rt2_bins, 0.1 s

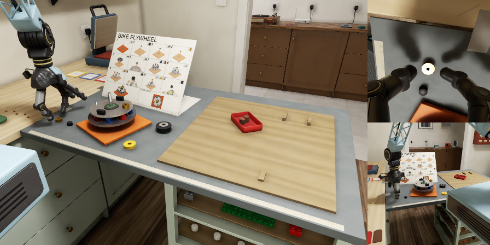R 659 308 42, -1 0 -100, 100 -9 -1, 39, tips 0 -32 176, 30 124 157, 0 30 178, -30 125 157. Camera -69 -413 474, 84 25 -48, 28 -96 -2

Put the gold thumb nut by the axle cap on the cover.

0 128 128 126 128 128 128 191 128 128 128 128 128 128 128 128 128 128 128 128
